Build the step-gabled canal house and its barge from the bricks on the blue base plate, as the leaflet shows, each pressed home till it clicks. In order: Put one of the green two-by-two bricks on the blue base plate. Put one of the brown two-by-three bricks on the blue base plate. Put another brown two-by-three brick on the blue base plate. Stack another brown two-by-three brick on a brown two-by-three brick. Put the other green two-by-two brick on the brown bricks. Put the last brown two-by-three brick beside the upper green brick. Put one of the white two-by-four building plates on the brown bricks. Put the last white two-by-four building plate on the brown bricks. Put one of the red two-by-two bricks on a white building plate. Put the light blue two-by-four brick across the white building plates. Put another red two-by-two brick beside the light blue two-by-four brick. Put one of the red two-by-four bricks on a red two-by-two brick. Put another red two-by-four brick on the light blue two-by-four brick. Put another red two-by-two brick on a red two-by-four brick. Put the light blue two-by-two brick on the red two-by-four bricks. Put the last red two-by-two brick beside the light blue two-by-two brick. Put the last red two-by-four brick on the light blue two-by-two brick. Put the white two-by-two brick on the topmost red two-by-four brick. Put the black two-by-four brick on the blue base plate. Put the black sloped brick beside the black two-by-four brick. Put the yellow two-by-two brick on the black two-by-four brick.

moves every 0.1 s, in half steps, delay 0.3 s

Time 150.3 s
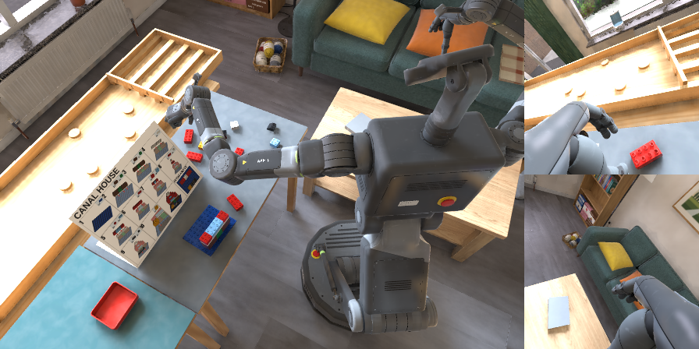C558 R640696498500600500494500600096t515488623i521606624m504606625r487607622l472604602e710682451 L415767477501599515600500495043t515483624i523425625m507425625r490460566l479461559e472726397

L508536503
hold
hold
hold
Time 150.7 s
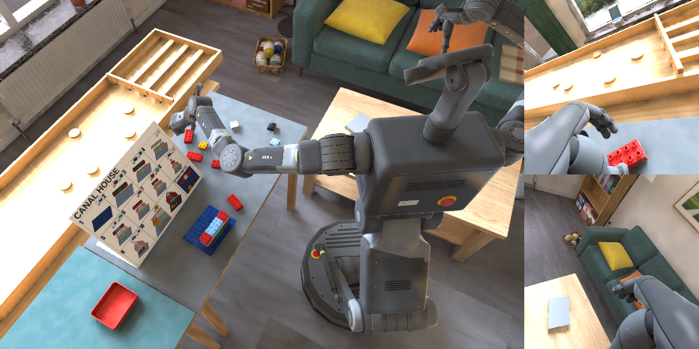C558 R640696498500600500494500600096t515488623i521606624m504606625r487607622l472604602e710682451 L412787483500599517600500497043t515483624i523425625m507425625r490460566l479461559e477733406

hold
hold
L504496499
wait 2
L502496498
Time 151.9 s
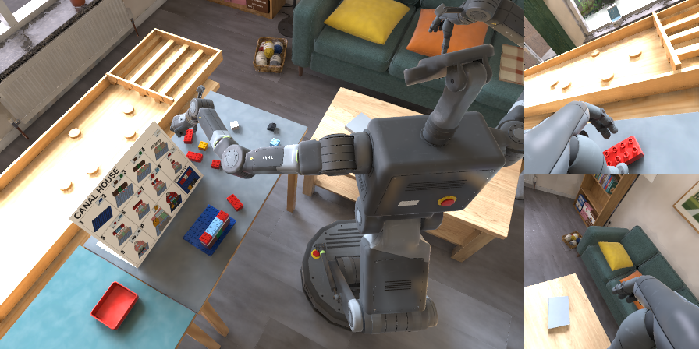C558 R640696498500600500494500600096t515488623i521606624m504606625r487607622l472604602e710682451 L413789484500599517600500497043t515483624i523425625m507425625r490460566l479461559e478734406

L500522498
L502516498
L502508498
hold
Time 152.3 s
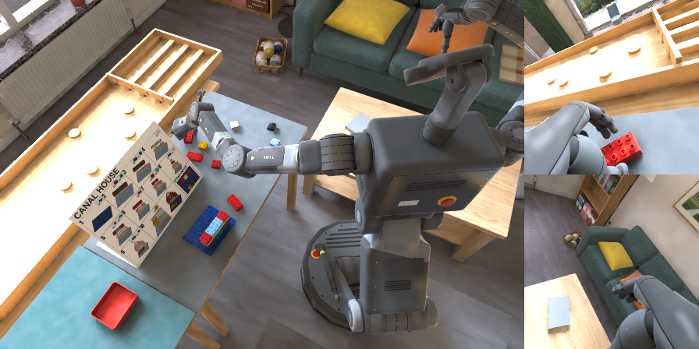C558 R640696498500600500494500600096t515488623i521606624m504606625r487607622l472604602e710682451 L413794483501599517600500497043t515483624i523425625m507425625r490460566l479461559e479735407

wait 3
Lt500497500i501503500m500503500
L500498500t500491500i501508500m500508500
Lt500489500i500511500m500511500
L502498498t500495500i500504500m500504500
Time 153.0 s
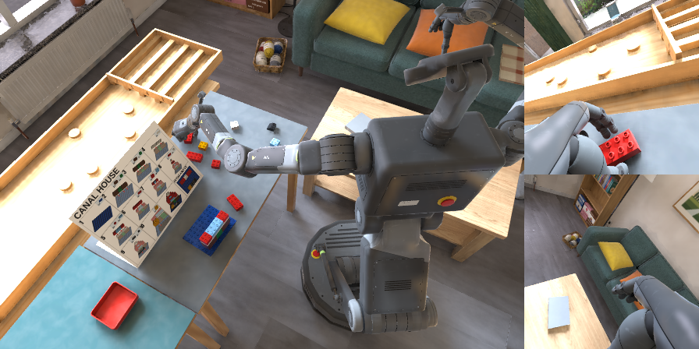C558 R640696498500600500494500600096t515488623i521606624m504606625r487607622l472604602e710682451 L413796483500599517600500497043t515482624i523425625m507425625r490460566l479461559e480736408

Lt501490498i499504499m500504499r500499499l500500499
L502494498t502473491i498511496m499510495r500500497l500500497
L502474498t504460482i497519493m499518491l501500497
L503446496i498520493m499518492r500500497
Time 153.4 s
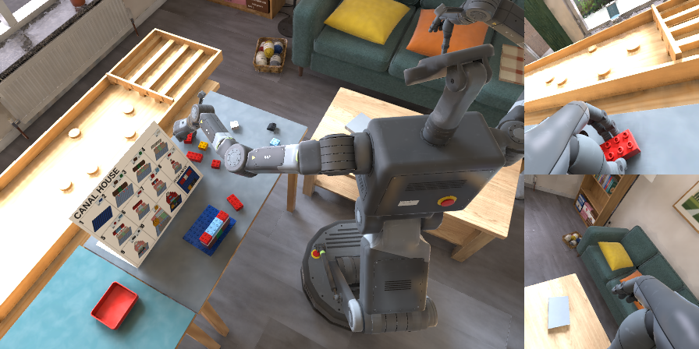C558 R640696498500600500494500600096t515488623i521606624m504606625r487607622l472604602e710682451 L413796483500599517600500497029t515476624i524432626m507432625r490460566l479461559e480736408

L503414490t505461483i498522493m499520492r500500497l501499498
L505390482500502500500l500500498
L508378471500504498500t505462482r500500497l500500498
L512374459500504498500t504463483i497520493m499519492r500500497l500500498e461444436
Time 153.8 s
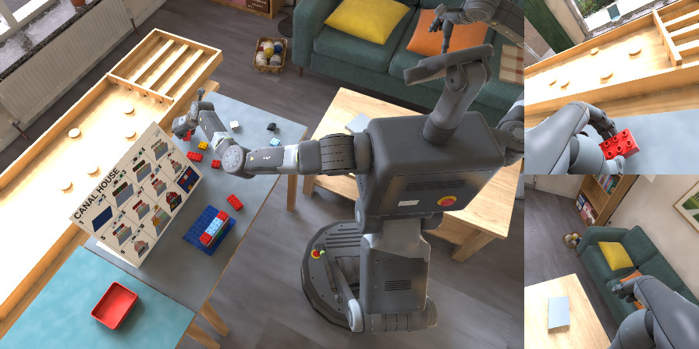C558 R640696498500600500494500600096t515488623i521606624m504606625r487607622l472604602e710682451 L413789483500599517600500497025t515473624i524432625m506432624r490460563l479461556e479734406

L516384446500506498500t504466486i497518494m499517493l500499498
L519398436500508500500t503469488i498516495m499515494r500499497l500499498
L524416435500510500500t503471489i498515495m499514494l500499498e483460423
L523434437498510498500t503472490e499496437
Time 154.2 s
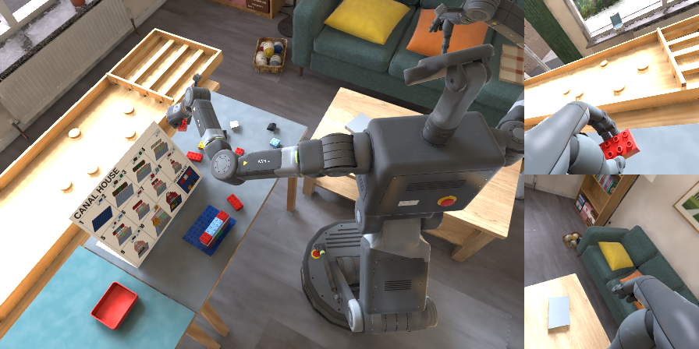C558 R640696498500600500494500600096t515488623i521606624m504606625r487607622l472604602e710682451 L414765477501598518600500495025t515473624i524433625m506433625r491460560l479460554e472726396

L522448434498508498500m500514495r499499499l500499499e510524447
L523452423498510498500t503473491i499515496m500513495e520542444
L529452401500514500500t503473490i499514496r499499499e532558436
L533458382500516500500t503472490r500499499e543566427
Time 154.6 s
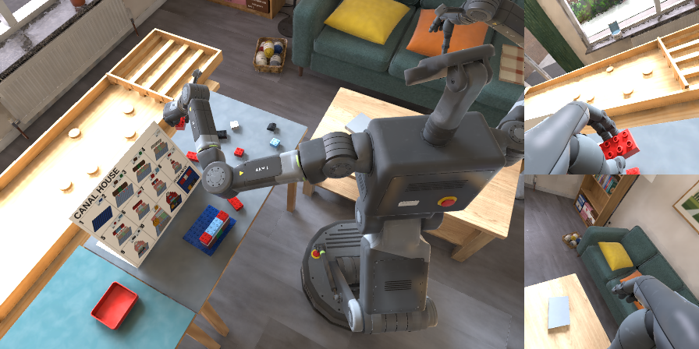C558 R640696498500600500494500600096t515488623i521606624m504606625r487607622l472604602e710682451 L418751465501598518599501489026t515473624i523433625m506433625r491459557l479459552e468718380

L537470370498516500500e551564427
L537480368498516500500t503470489i498516495m499515494r500498499e555556429
L537490368498518500500e561552428
L537500368498518498500e567550431
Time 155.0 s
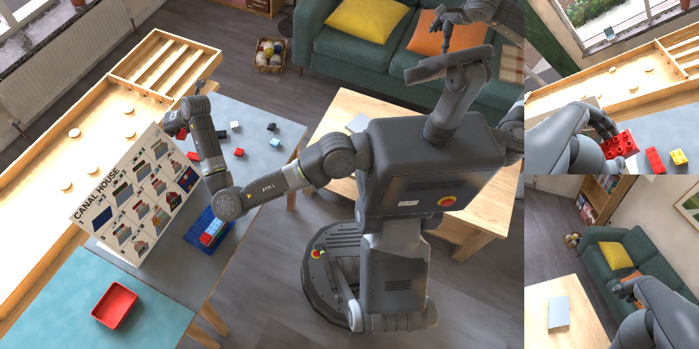C558 R640696498500600500494500600096t515488623i521606624m504606625r487607622l472604602e710682451 L425741443503598518598501479026t515473624i524433625m506433625r490458556l478458551e474729367

L537504370498518498500e570542433
L539512370498518500500e574538436
L539518370498518500500e580534437
L538528374498518498500
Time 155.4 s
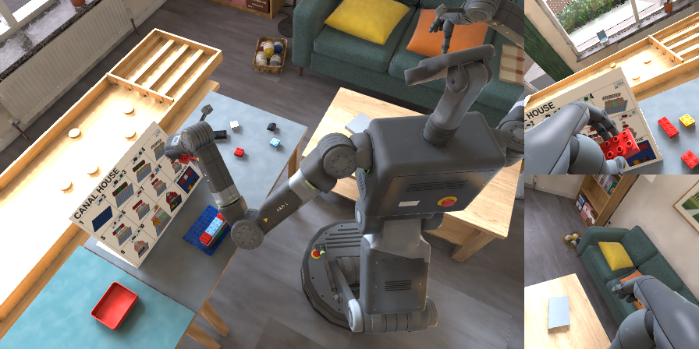C558 R640696497500600500494500600096t515488623i521606624m504606625r487607622l472604602e710682451 L432739416505598517594500467026t515473624i524433625m506433625r490457556l478458551e486741352

L538540376500516498500
L534554388500514500500
L531572395498512500500
L526586417498510500500
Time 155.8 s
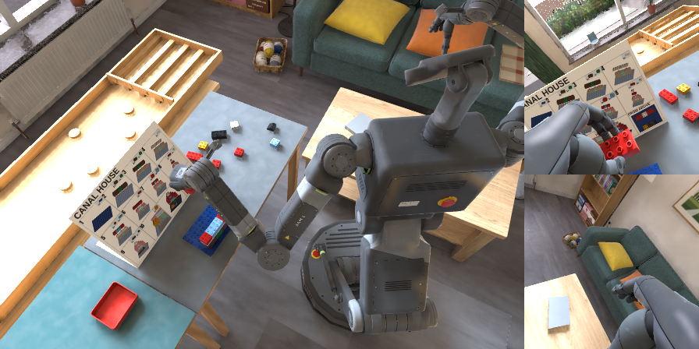C558 R640696497500600500494500600096t515488623i521606624m504606625r487607622l472604602e710682451 L440744390508598516589500455026t515473624i524433625m506433625r490457556l478458551e502748340

L519598438498508500500e576536507
L511592463e555536522
L507580483e539528522
L503554494e524514514
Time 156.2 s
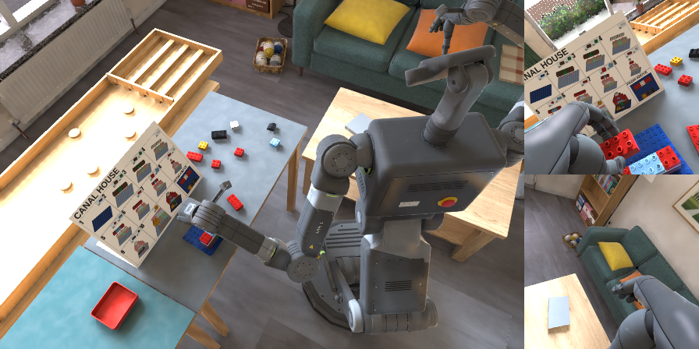C558 R640696497500600500494500600096t515488623i521606624m504606625r487607622l472604602e710682451 L446760370509598515585500448026t515473624i524433625m506433625r490457556l478458551e521753333

L502532500500500500500
L502514500
L502506502
L500500502
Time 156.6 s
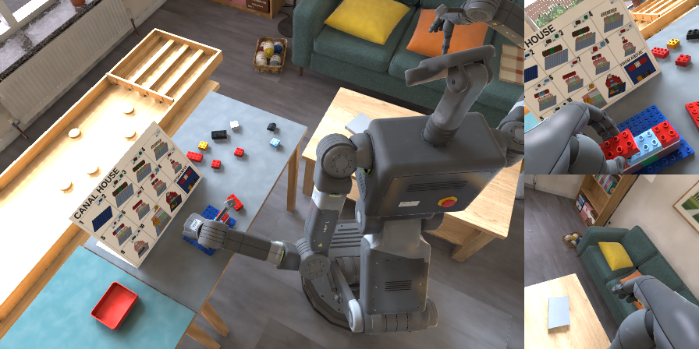C558 R640696497500600500494500600096t515488623i521606624m504606625r487607622l472604602e710682451 L447774366509599515585500447026t515473624i524433625m506433625r490457556l478458551e530759337

hold
hold
hold
hold
L499498504
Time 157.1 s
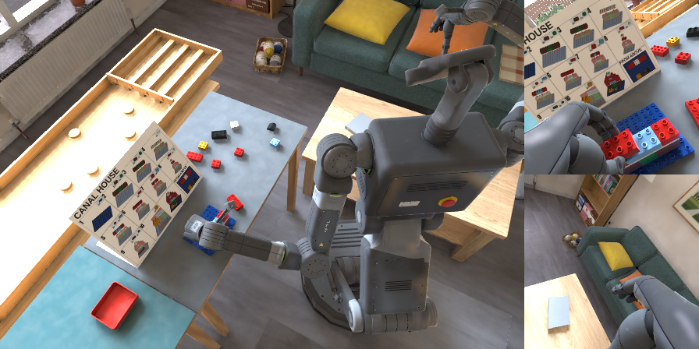C558 R640696497500600500494500600096t515488623i521606624m504606625r487607622l472604602e710682451 L447776366509598515585500447026t515473624i524433625m506433625r490457556l478458551e531760337

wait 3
L502500502500502500500
L504502503
L504502503
L502502502
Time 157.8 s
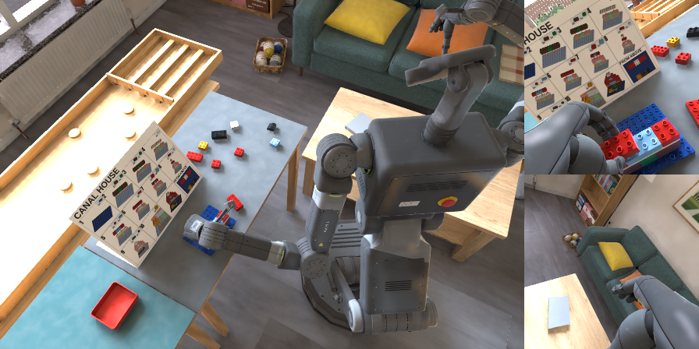C558 R640696497500600500494500600096t515488623i521606624m504606625r487607622l472604602e710682451 L446776366509599515585500447026t515473624i524433625m506433625r490457556l478458551e531760337

L500504502
L500506502
L502504502
hold
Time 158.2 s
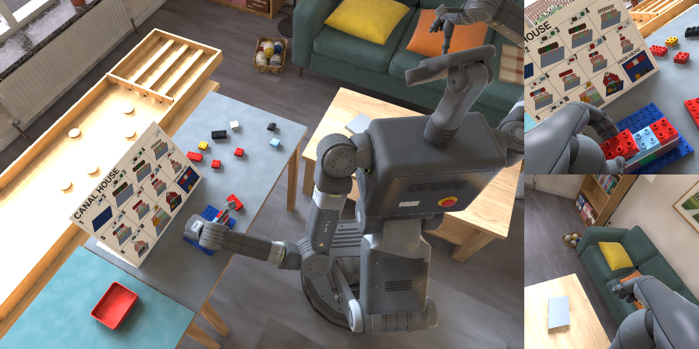C558 R640696497500600500494500600096t515488623i521606624m504606625r487607622l472604602e710682451 L447777366509599515584500446026t515473624i524433625m506433625r490457556l478458551e532760338

hold
L500508502
L500518502
L502526502
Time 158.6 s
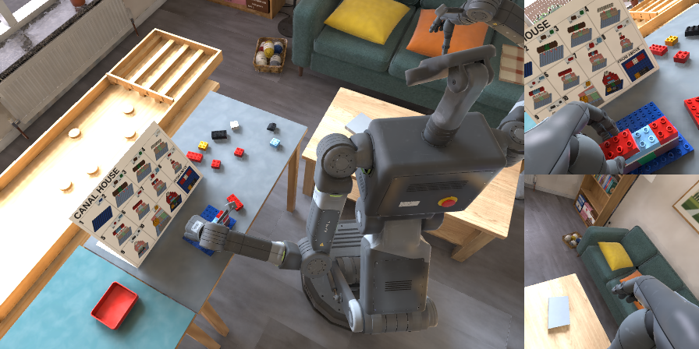C558 R640696497500600500494500600096t515488623i521606624m504606625r487607622l472604602e710682451 L447778366509599515584500446026t515473624i524433625m506433625r490457556l478458551e532760338

L502534502t503469488i497516495
L500532502t504468487
L500526502t504466487i498516495m500515494
L500516500t505462483i498519493m500517493
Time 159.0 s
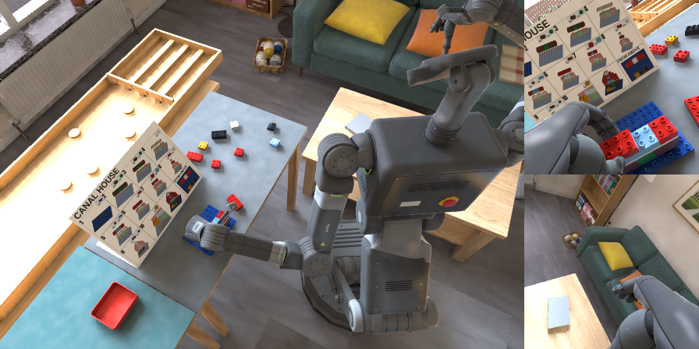C558 R641696497499600500494500600096t515488623i521606624m504606625r487607622l472604602e710682451 L447779366508599515584501446025t515473624i524433625m506433624r490457556l478458551e532760338

L500506500t505460482i498520493m499518493
L502504502
hold
Lt505461483i497519494m500517493
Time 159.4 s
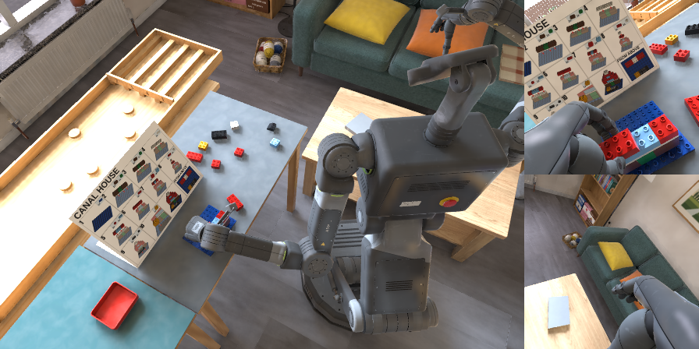C558 R641696497499600500494500600096t515488623i521606624m504606625r487607622l472604602e710682451 L447779366508599515584501446025t515474624i524434625m507434624r490457556l478458551e532760338

Lt505463484i498518494
Lt503472490i498513496m500512495
L500502502t501490498i500505499m499505499
L500500502t500501500i500499500m499500500
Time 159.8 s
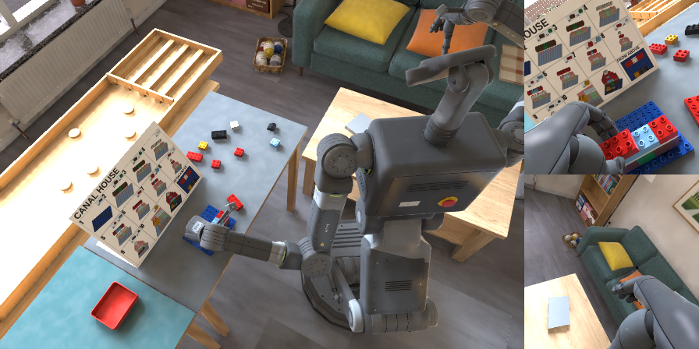C558 R640696497500600500494500600096t515488623i521606624m504606625r487607622l472604602e710682451 L447779367509599515584501446025t515474624i523433625m506433624r490457556l478458551e532760338

Lt500501500m499499500
L502496500t500501500i500498500m500498500
L504476503500504500500t500501500i500498500m500498500
L505456509500512500500t500506500i500494500m500494500r500501501l500501501
L510458528498530502500t500507500i500492500m500492500r500501502l500500503
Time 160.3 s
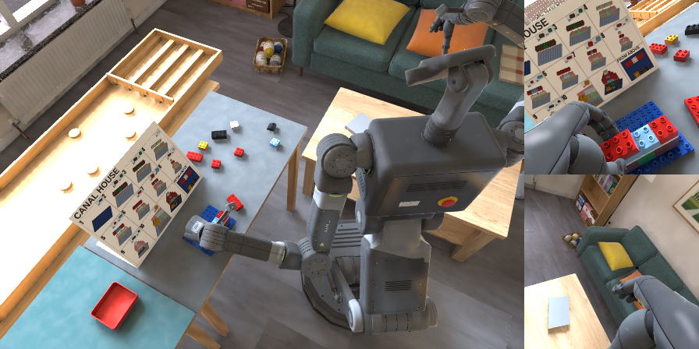C558 R640696497500600500494500600096t515488623i521606624m504606625r487607622l472604602e710682451 L447779367509598515584500446029t515476624i524432625m505432624r490457556l478458551e532760338

L520474543495550503500t500505500i500495500m501494501r500502506l500501504e469486489
L525488550495562503500m501498501r500501504l501503504e469488493
L523494548495562503500r500502506l501502505
L522498546497562506500r500501505
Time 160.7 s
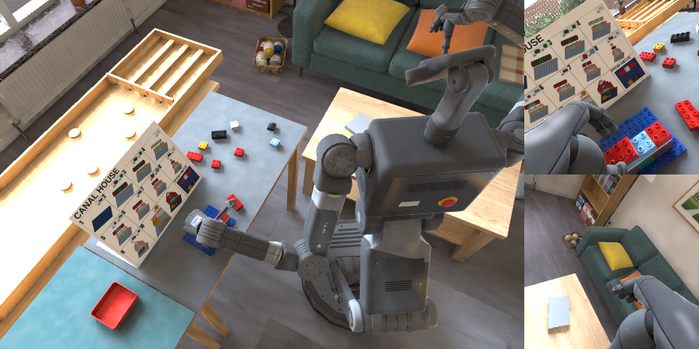C558 R640696497500600500494500600096t515488623i521606624m504606625r487607622l472604602e710682451 L448772370510599512576500435042t514482624i524425625m505425625r490458557l478459553e529758335

L520498541499562506500
L520498541499562504500l500500502
L520498541499560504500r500500501
L520498541499562506500e461468488
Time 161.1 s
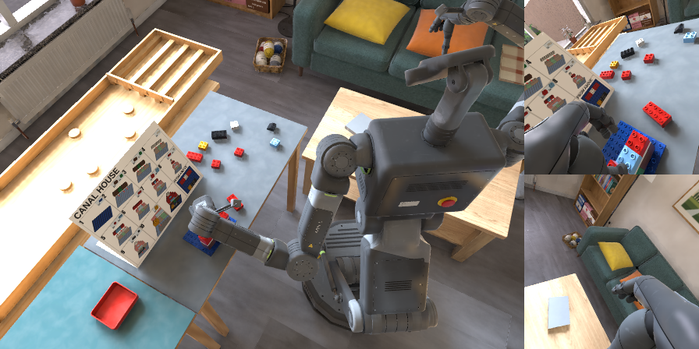C558 R640696497500600500494500600096t515488623i521606624m504606625r487607622l472604602e710682451 L453772379510599505540500408043t514483624i524424625m506424625r490460564l479461558e523755334

L523498540499562506500e460466486
L523498540501560506500e458470496
L522498542501562504500e454466495
L522498542501562504500e452464499
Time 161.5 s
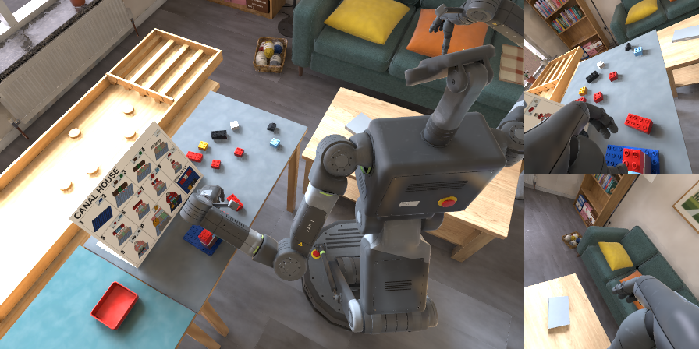C558 R640696497500600500494500600096t515488623i521606624m504606625r487607622l472604602e710682451 L457771387507600499496500400043t514483624i524424625m506424625r490460566l478461560e515751333

L524500544503562505500e454474511
L526500546503560505500e451472515
L524506546503558505500e452466513
L521540537504544503500e468484513
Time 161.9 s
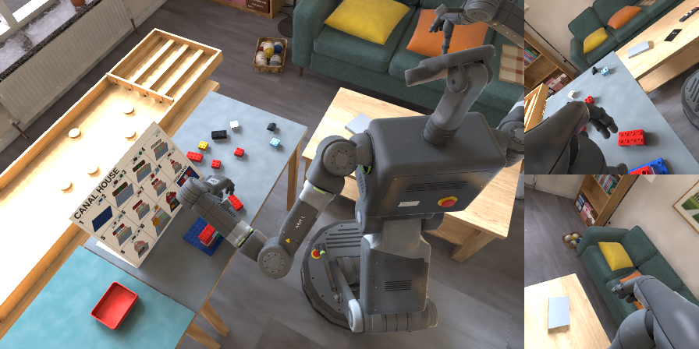C558 R640696497500600500494500600096t515488623i521606624m504606625r487607622l472604602e710682451 L461772395503600498453500412043t514483624i524424625m506424625r490460566l478461560e505743332

L515572524502528500500
L506578511
L503560505
L502536502502500502500
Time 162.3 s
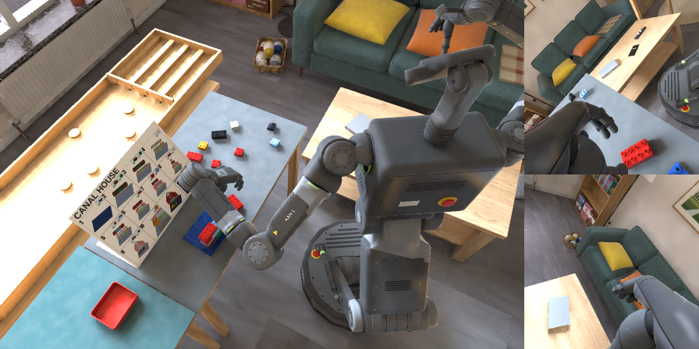C558 R640696497500600500494500600096t515488623i521606624m504606625r487607622l472604602e710682451 L466777403500600500425500434043t514483624i524424625m506424625r490460566l478461560e496738335

hold
hold
hold
L504508501
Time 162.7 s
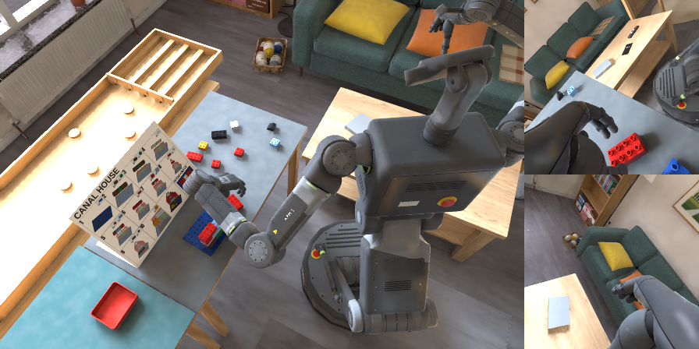C558 R640696497500600500494500600096t515488623i521606624m504606625r487607622l472604602e710682451 L466788404500600500423500437043t514483624i524424625m506424625r490460566l478461560e497742337

L506518503
L506526503
L506526503
L504520503
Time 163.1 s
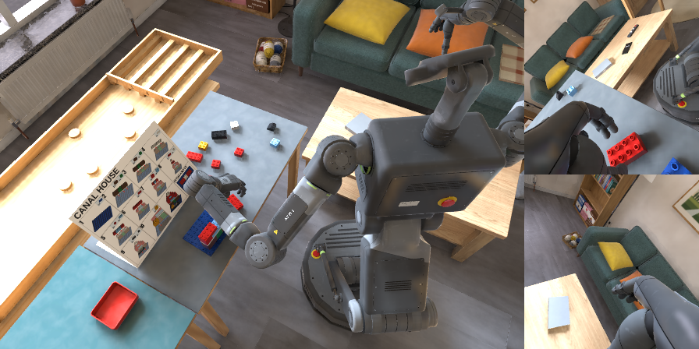C558 R640696497500600500494500600096t515488623i521606624m504606625r487607622l472604602e710682451 L466790404500600500423500437043t514483624i524424625m506424625r490460566l478461560e498742337

L502514502
hold
L502502500
hold
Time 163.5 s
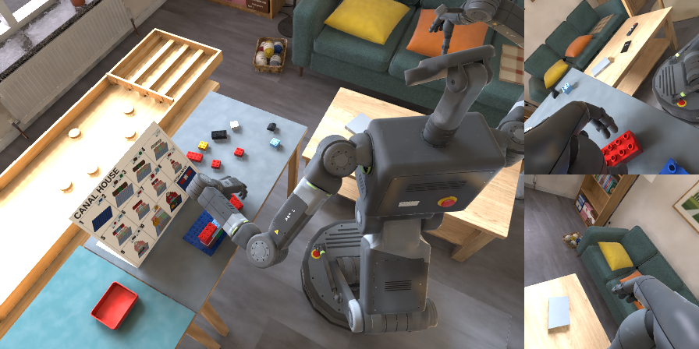C558 R640696497500600500494500600096t515488623i521606624m504606625r487607622l472604602e710682451 L467795404500600500423500437043t514483624i524424625m506424625r490460566l478461560e499744338

hold
L500498502t501497500i500502500m500503500
L500500502t501492500i500508500m500509500
Lt500488500i500512500m500512500
Lt500490500m500506500
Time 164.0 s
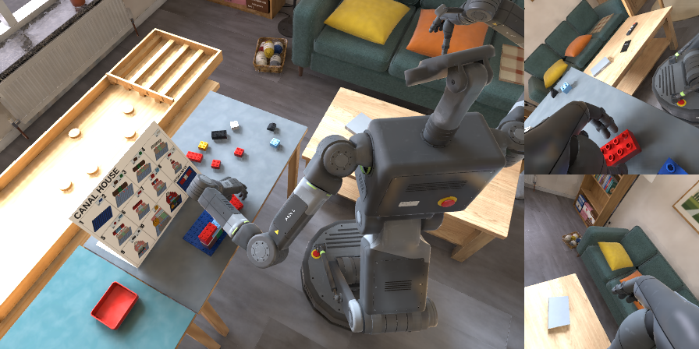C558 R640696497500600500494500600096t515488623i521606624m504606625r487607622l472604602e710682451 L467796404500600500423500437043t514483624i524424625m506424625r490460566l478461560e499744338

Lt500502500i500505500m500501500
L502494500500498500500t501486496i499506498m500508497r500500499l501500499
L502476500t503470489i498513495m499515493r500500497l501500497
L500454498500494500500t505458481i497518492m499520490
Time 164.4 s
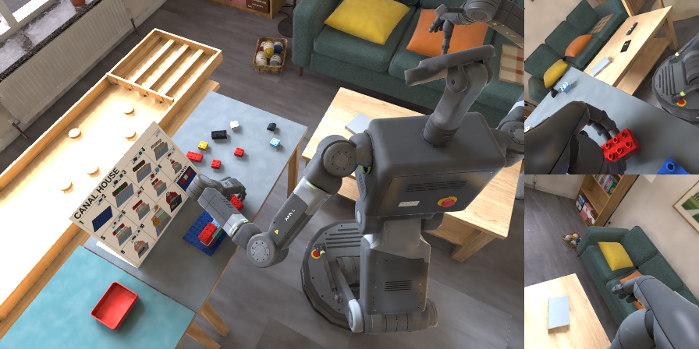C558 R640696497500600500494500600096t515488623i521606624m504606625r487607622l472604602e710682451 L467796404500600500423500437028t515476625i524433626m506433626r490460566l478461560e499744338

L495434491498478500500i497519493r500500497
L492424483498460500500t505459482i497520493m500521491r500500497l501500497
L491430478500448500500i498521493
L489448476500442500500t504461483m499520491r500500497
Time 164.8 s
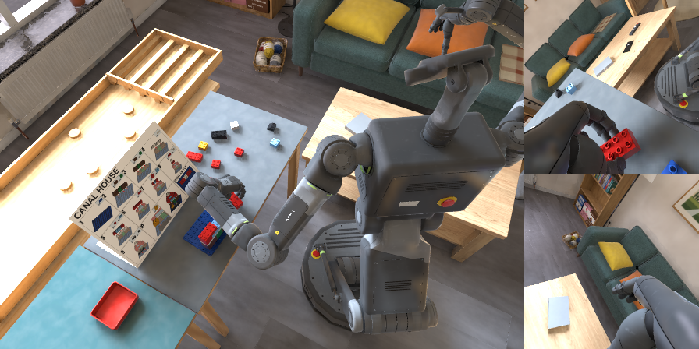C558 R640696497500600500494500600096t515488623i521606624m504606625r487607622l472604602e710682451 L467790404500600500425500434025t515474624i523434625m506434625r490460563l479461557e499743337

L489462476500440500500t503465486i498518494m498519492r500500497l500500498
L489470478500440500500t503469488i497515495m498516493l500500498
L489476478500442500500t503472490i498514496m499515494r500499497l500499498
L489480478500442500500t502474491i498513496m499514494
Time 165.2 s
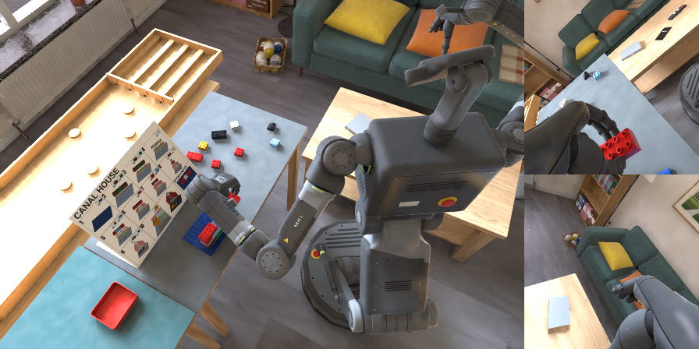C558 R640696497500600500494500600096t515488623i521606624m504606625r487607622l472604602e710682451 L464777399500600500454500411025t515474624i524434625m507434625r490460560l479461554e505742331

L489484478500442500500t502476492i498512497m500513495l500499499
L489486478500440500500t502477493r499499499l500499499
L489488478500442500500t502476493
L489490478500442500500t502475492i499513496m499513495r499498499l500499499
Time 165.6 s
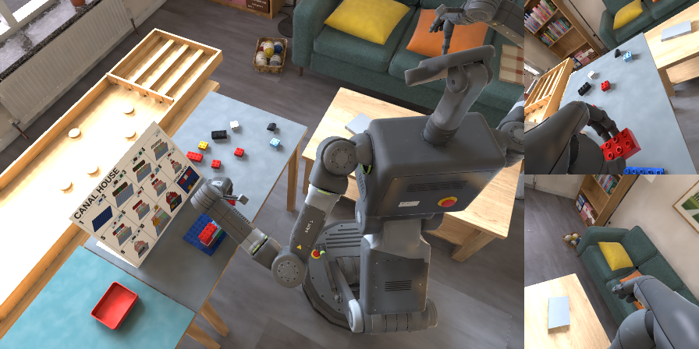C558 R640696497500600500494500600096t515488623i521606624m504606625r487607622l472604602e710682451 L462773394500600500495500400026t515474624i524433625m506434625r491459557l479460552e515744326

L489492478500440500500
L489492478500440500500t503472491m499514495
L487492476498440500500t503470489i498514495m499515493e535520509
L486494474498442500500t503469488i498515495
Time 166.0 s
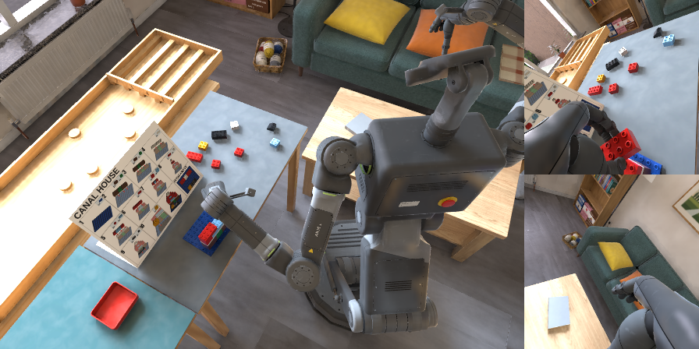C558 R640696497500600500494500600096t515488623i521606624m504606625r487607622l472604602e710682451 L460771390500600500531500405026t515475624i523434625m507434625r490458556l478459551e524746324

L486496472500442500500t503469489
L486498472500444500500t503468488m499516494
L490504482500466502500t503467488i498516495
L497510495498486502500t503468488i498515495
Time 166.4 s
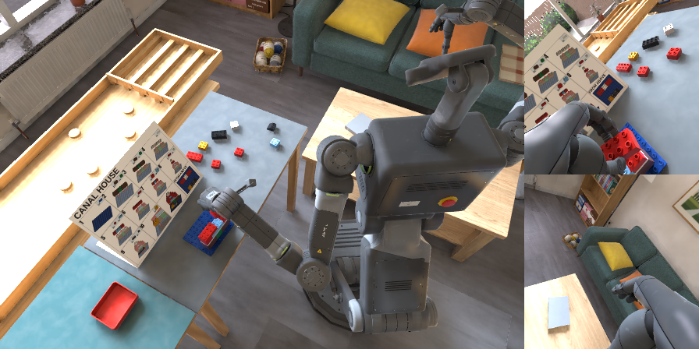C558 R640696497500600500494500600096t515488623i521606624m504606625r487607622l472604602e710682451 L456769383500600500572500430026t515475624i524434625m506434625r490457556l478459551e531749325

L500510502498498500500t503469489m500515494
Lt503471490i498514496m500514494
Lt503472490i498513496
Lt502473491m500513495
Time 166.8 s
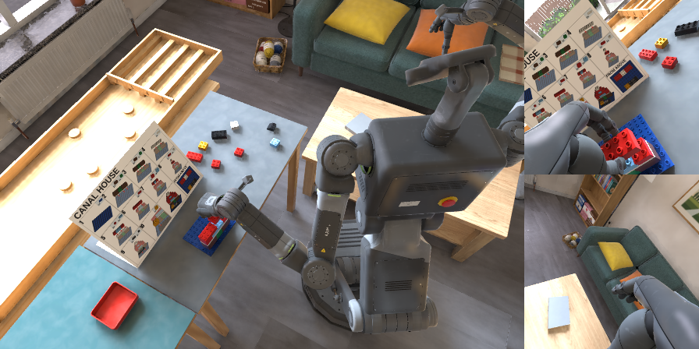C558 R640696497500600500494500600096t515488623i521606624m504606625r487607622l472604602e710682451 L455771380500600500585500447026t515475624i524434625m505434626r490457556l478459551e534752328

Li498512496
L504500503500502500500t502474491
L506504503
L506510503
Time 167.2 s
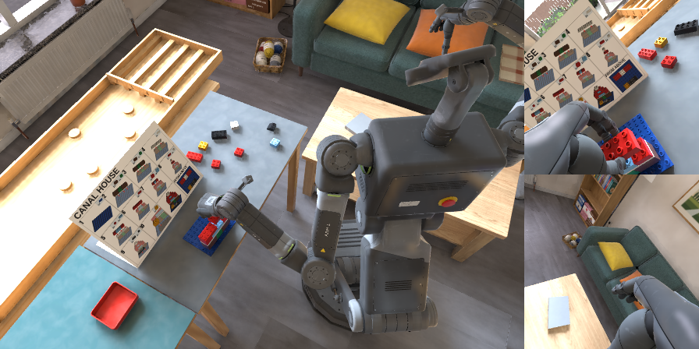C558 R640696497500600500494500600096t515488623i521606624m504606625r487607622l472604602e710682451 L455771380500600500585500447026t515475624i524434625m506434626r490457556l478459551e534752328

L502516502t503472490i498513496m499514494
L500518500t503470490i498514496
L498516500
L500514500
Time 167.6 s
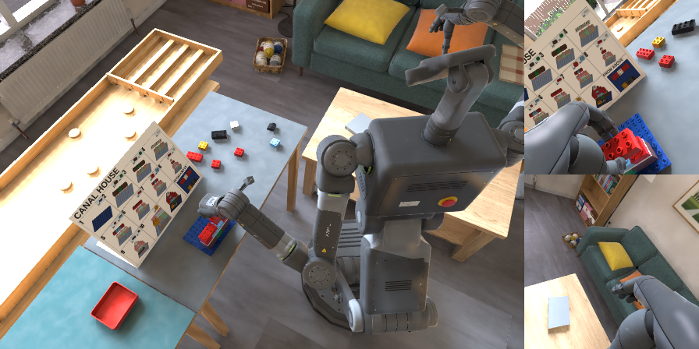C558 R640696497500600500494500600096t515488623i521606624m504606625r487607622l472604602e710682451 L455773380500600500584500446026t515475624i524434625m506434626r490457556l478459551e535753328

L500512502t502471490
L502508502
L500506502t502473491i498513496
hold
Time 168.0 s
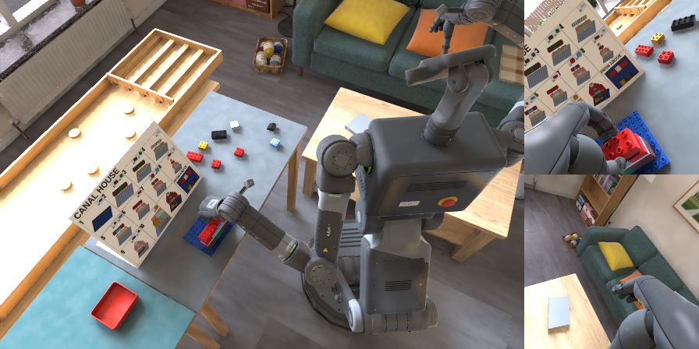C558 R640696497500600500494500600096t515488623i521606624m504606625r487607622l472604602e710682451 L455776380500600500584500446026t515475624i524434625m506434626r490457556l478459551e537754328

hold
hold
L500508502
L502518502
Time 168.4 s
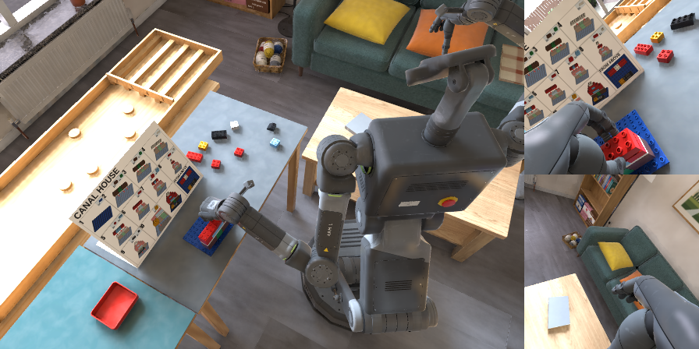C558 R640696497500600500494500600096t515488623i521606624m504606625r487607622l472604602e710682451 L455778380500600500584500446026t515475624i523434625m506434626r490457556l478459551e538754329

L502526500
L502532500t503470489i499514495
L500532500t504468488i499516495m500516493
Lt504465487i498517495m500517493
L502514500t505461484i498519494m499519492
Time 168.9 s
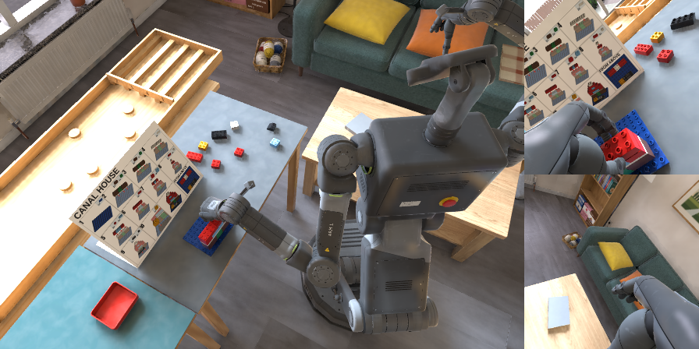C558 R641696497499600500494500600096t515488623i521606624m504606625r487607622l472604602e710682451 L455778380499600500584501446026t515475624i523434625m506434625r490457556l478459551e538754329

L502504500t505460483
L502504500
Lt504463484i497518494
Lt504465486i497516494m500517493
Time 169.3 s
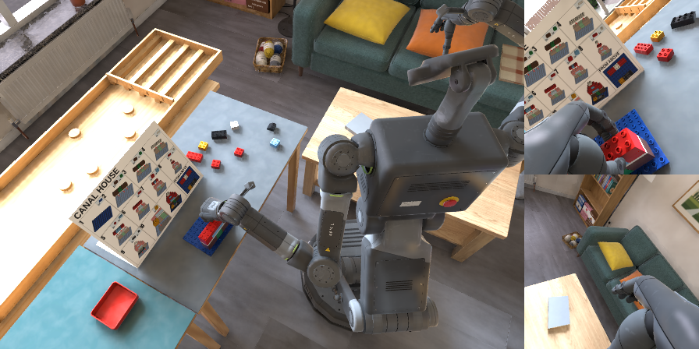C558 R641696497499600500494500600096t515488623i521606624m504606625r487607622l472604602e710682451 L455779380499600500584501446025t515475624i524434625m507435625r490457556l478459551e539755329

Lt503468488i497515495m500516494
L502504502t502476493i498511497m500512496
L502502502t501492498i500504499m499504498
L502500502t500501500i501500500m499500500
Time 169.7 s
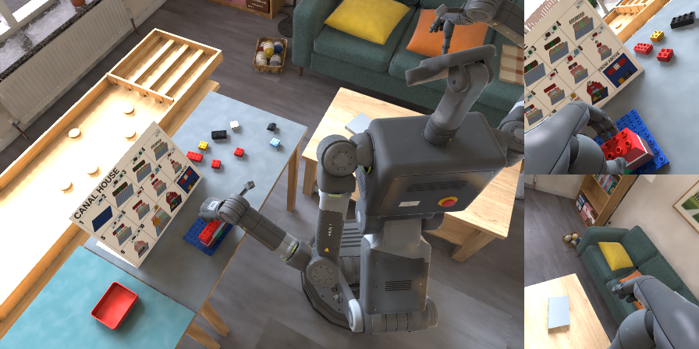C558 R640696497500600500494500600096t515488623i521606624m504606625r487607622l472604602e710682451 L455779380500600500584500446025t515475624i524434625m506434625r490457556l478459551e539754329

Lt500501500i501499500m499499500
L502496502t500501500i500498500m500498500
L501476504t500501500i500498500m500498500
L502456512t500505500i500494500m500495500r500501501l500501501
L507460550500498500500t500507500i500492500m500492500r500503503l501502503e465508515
